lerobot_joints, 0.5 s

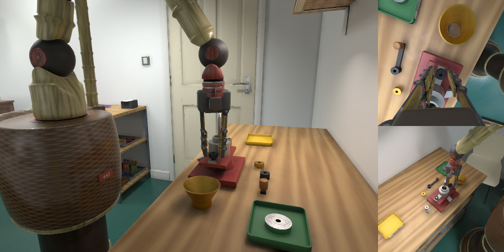R joints -13 14 38 96 0 32 76, 531 120 110, 0 0 -100, -89 -46 0, 34. Torso joints 263. Base. Camera 755 -520 346, -42 88 -23, 91 42 -3
{"j1.pos": -13.3, "j2.pos": 13.7, "j3.pos": 38.2, "j4.pos": 95.8, "j5.pos": 0.2, "j6.pos": 32.2, "j7.pos": 75.7, "grip.pos": 26, "t1.pos": 263.2, "forward.pos": 0.0, "left.pos": 0.0, "turn_left.pos": 0.0}

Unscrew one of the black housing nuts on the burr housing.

{"j1.pos": -13.4, "j2.pos": 13.7, "j3.pos": 38.2, "j4.pos": 95.8, "j5.pos": 0.3, "j6.pos": 32.1, "j7.pos": 89.4, "grip.pos": 11, "t1.pos": 263.2, "forward.pos": -0.2, "left.pos": 0.1, "turn_left.pos": 0.0}
